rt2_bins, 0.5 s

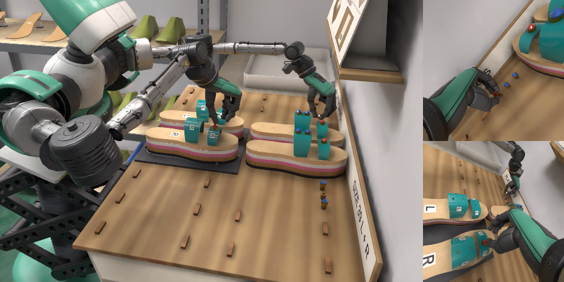R 506 15 136, 1 0 -100, 64 77 0, 18, tips 15 30 124, 24 63 126, 6 63 125, -10 41 61, -22 40 55. L 784 272 49, 4 -1 -100, -94 34 -5, 8, tips 15 -34 124, 24 -57 125, 6 -59 125, -10 -42 57, -22 -42 51. Base. Camera 666 -846 581, -18 84 -51, 98 21 0

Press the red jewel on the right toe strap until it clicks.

0 129 129 118 128 128 128 203 128 127 128 128 128 128 128 128 128 128 128 130 128 128 129 128 128 128 128 128 128 255 128 128 128 128 128 128 128 128 128 128 128 128 128 128 128 128 128 128
